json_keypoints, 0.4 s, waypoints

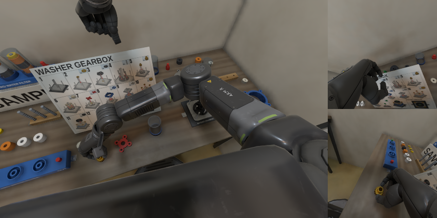R 203 227 32, -31 2 -95, 7 100 0, 16, tips 15 25 124, 15 68 126, 6 44 75, -10 40 66, -21 39 59. L 458 59 342, 0 -1 -100, -91 -42 0, 6, tips 17 -32 106, 18 -62 108, 6 -44 75, -10 -40 66, -22 -39 59. Base. Head -12 59. Camera 72 -13 565, 48 -11 -87, -21 -98 1
{"right": {"points": [239.4, 224.7, 146.6, 201.4, 209.5, 32.4, 204.1, 244.9, 32.4], "thumb": [14.9, 25.2, 124.2], "index": [15.0, 68.0, 125.6], "middle": [5.9, 43.5, 74.7], "ring": [-10.1, 40.1, 65.6], "little": [-21.4, 39.2, 59.2]}, "left": {"points": [458.3, 60.2, 462.4, 446.8, 53.7, 342.5, 470.1, 64.6, 342.4], "thumb": [17.3, -32.3, 106.5], "index": [18.0, -62.3, 107.7], "middle": [6.3, -43.6, 74.5], "ring": [-10.1, -40.1, 66.2], "little": [-21.7, -38.9, 59.4]}, "base": [0.0, 0.0, 0.000], "head": [-0.208, 1.027]}

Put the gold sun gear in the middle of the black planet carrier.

{"right": {"points": [239.3, 224.8, 146.6, 201.6, 213.6, 32.4, 203.6, 241.2, 32.4], "thumb": [14.9, 30.2, 124.2], "index": [15.0, 60.8, 125.8], "middle": [5.7, 43.5, 74.7], "ring": [-9.9, 40.1, 65.5], "little": [-21.0, 39.2, 58.7]}, "left": {"points": [458.3, 60.3, 462.5, 446.9, 53.9, 342.5, 470.1, 64.7, 342.5], "thumb": [17.3, -32.1, 106.6], "index": [18.0, -62.4, 107.8], "middle": [6.3, -43.3, 74.1], "ring": [-10.1, -40.2, 66.4], "little": [-20.8, -38.8, 59.3]}, "base": [-0.1, 0.0, 0.000]}
